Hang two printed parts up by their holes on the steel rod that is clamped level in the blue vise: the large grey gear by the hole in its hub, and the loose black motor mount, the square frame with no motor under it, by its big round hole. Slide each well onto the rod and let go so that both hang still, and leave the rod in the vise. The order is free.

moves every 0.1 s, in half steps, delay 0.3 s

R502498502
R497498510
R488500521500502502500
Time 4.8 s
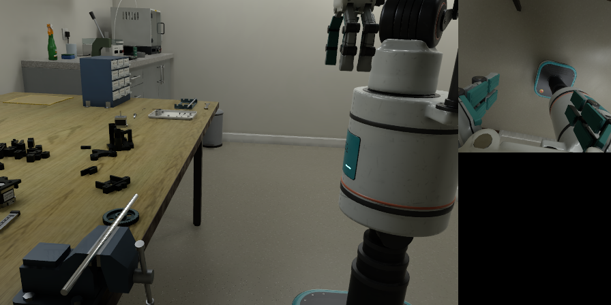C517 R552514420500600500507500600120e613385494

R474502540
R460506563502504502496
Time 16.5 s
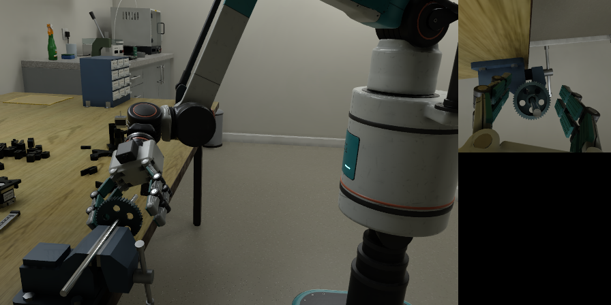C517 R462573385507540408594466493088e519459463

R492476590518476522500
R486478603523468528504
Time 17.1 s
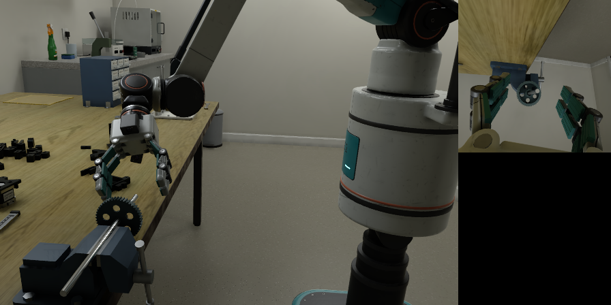C517 R458568411517558420598488512092e520447476

R455506612524454526500
R454512610524450524500
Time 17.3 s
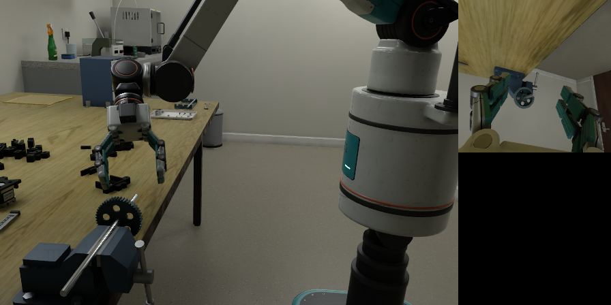C517 R454567424522567429596497527092e520445481

R456522602524444522500
R459530593524440520503
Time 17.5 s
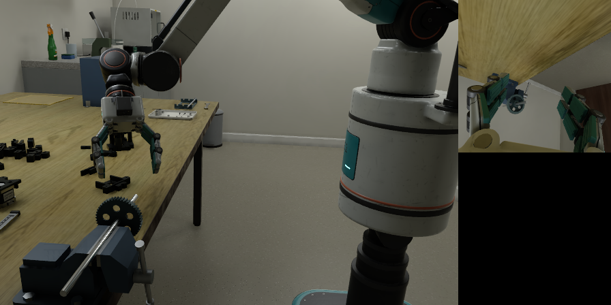C517 R449568437527575439590503543096e519446484

R467534571523444516500
R477536550519450512500
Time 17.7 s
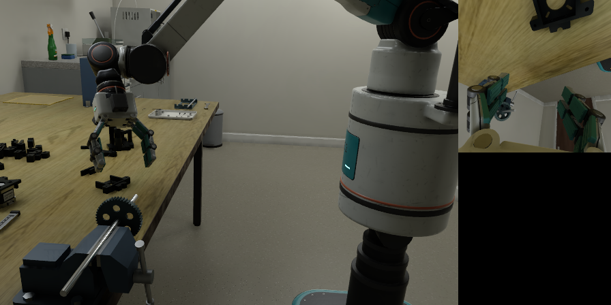C517 R444570448532582452579505561096e517449486

R487528529513462507500
R495518514510476505500
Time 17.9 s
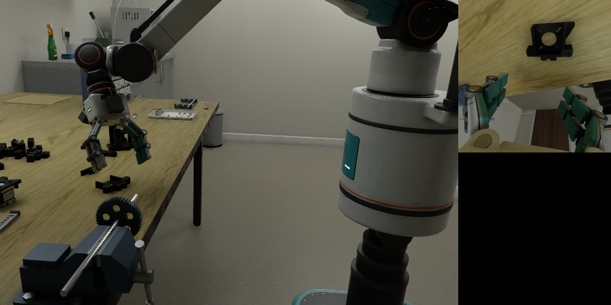C517 R440574456536587466563504577099e515454486

R499508506506488505500
hold
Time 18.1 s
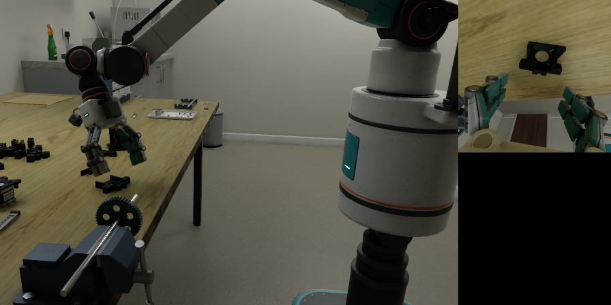C517 R439578460538589476551501586099e514459485

hold
hold
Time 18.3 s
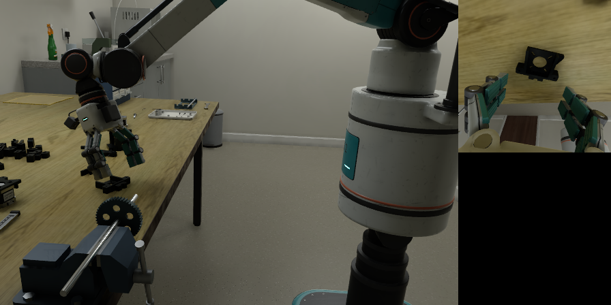C517 R438579461538590480546500589099e514459484

hold
hold
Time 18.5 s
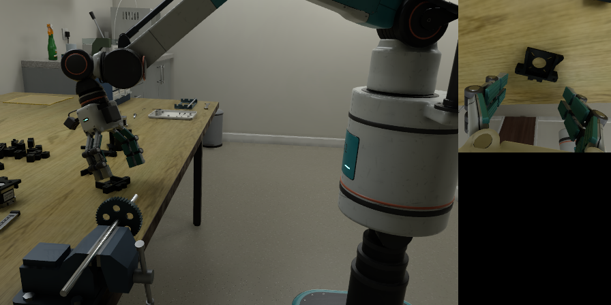C517 R438579461537591480546500589099e514459484

R502498500
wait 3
R500502502
R500510500
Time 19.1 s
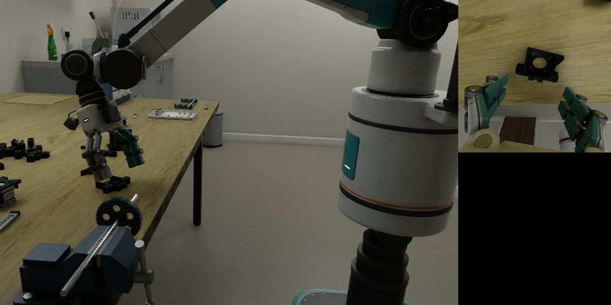C517 R438580460537591480546500589099e514459484

R498518500
R500522502500500500497
R500518502
